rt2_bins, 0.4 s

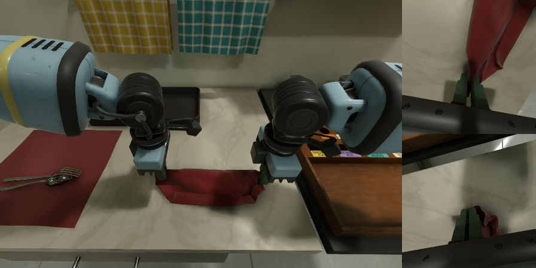R 448 -151 835, 0 -1 -100, -100 1 0, 3. L 462 97 835, -1 0 -100, -100 1 1, 8. Base. Head 0 45. Camera 228 0 1202, 71 0 -71, 0 -100 0

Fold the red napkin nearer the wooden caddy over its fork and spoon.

0 128 128 141 128 128 128 251 128 127 142 128 128 128 237 128 128 128 128 128
